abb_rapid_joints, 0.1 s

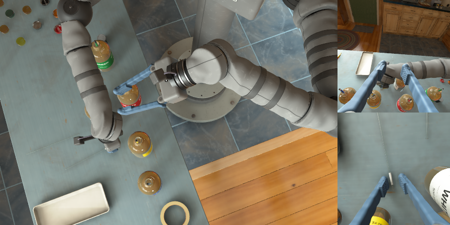R joints 80 11 -99 63 -129 89 61, 651 -64 16, 13 -8 -99, -53 -85 0, 25. L joints 94 42 -73 122 83 -68 -117, 557 -4 412, 61 -61 -50, -71 -71 0, 36. Camera 695 220 1238, -20 -13 -97, -52 85 -1
T_ROB_R: MoveAbsJ [80.0,11.2,-99.3,62.6,-128.8,89.0,60.8], vmax, fine, tool0;
T_ROB_R: g_MoveTo 24.5;
T_ROB_L: MoveAbsJ [93.6,41.6,-73.0,122.0,82.7,-67.5,-117.2], vmax, fine, tool0;
T_ROB_L: g_MoveTo 35.6;

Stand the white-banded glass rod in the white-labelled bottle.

T_ROB_R: MoveAbsJ [81.1,11.4,-99.4,62.8,-128.3,90.2,60.0], vmax, fine, tool0;
T_ROB_R: g_MoveTo 25.9;
T_ROB_L: MoveAbsJ [93.6,41.6,-73.0,122.0,82.6,-67.5,-117.2], vmax, fine, tool0;
